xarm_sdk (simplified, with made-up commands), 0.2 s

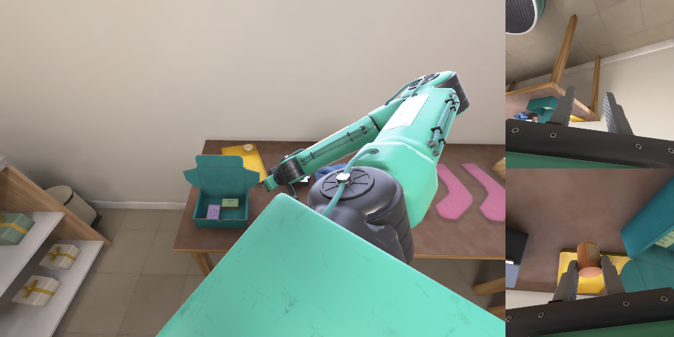R 365 -506 107, 49 -13 -86, 26 96 0, 31. L 678 327 229, 1 -57 -82, 100 1 0, 40. Base. Head -52 46. Camera 102 -64 740, 43 -54 -72, -79 -62 0
right.set_servo_cartesian([364.5, -505.8, 107.2, -179.9, 30.3, 164.8])
right.set_gripper_position(239)
left.set_servo_cartesian([677.6, 326.7, 229.4, 179.8, 34.8, 90.7])
left.set_gripper_position(312)
base.move(0.0, 0.0, 0.0)
head.move(-51.9, 46.3)

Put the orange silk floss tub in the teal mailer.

right.set_servo_cartesian([375.8, -457.3, 123.9, -180.1, 30.4, 152.7])
right.set_gripper_position(214)
left.set_servo_cartesian([678.2, 326.9, 228.9, 179.8, 34.8, 90.7])
base.move(-0.1, 0.0, 0.0)
